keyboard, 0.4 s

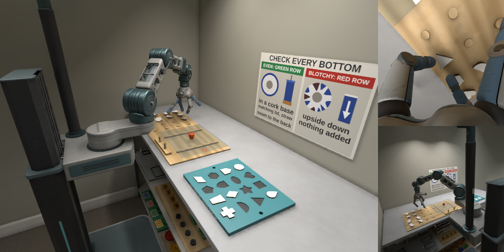R -33 476 1362, 0 100 0, -58 0 81, 36, tips 0 -28 157, 124 0 138, 0 28 158, -124 0 138. Base. Camera 558, -1 40 92, 100 1 0

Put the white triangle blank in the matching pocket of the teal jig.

> a1 f32 s2
